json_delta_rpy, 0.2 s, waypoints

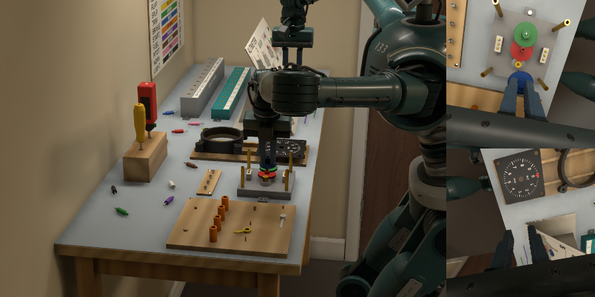R 351 -239 215, -1 -1 -100, 100 1 -1, 24. L 374 106 93, -1 -18 -98, -100 -2 1, 12. Base. Camera 181 1768 809, 17 -91 -38, -98 -18 -1

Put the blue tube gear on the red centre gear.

{"right": {"position": {"x": 0.0, "y": -0.2, "z": -0.3}, "rotation": {"roll": 0.1, "pitch": 0.0, "yaw": 0.0}}, "left": {"position": {"x": 7.1, "y": -39.4, "z": 0.0}, "rotation": {"roll": -0.5, "pitch": -0.1, "yaw": 0.0}, "grip": 0.00}, "base": {"forward": 0.4, "left": -0.4, "turn_left": 0.0}}
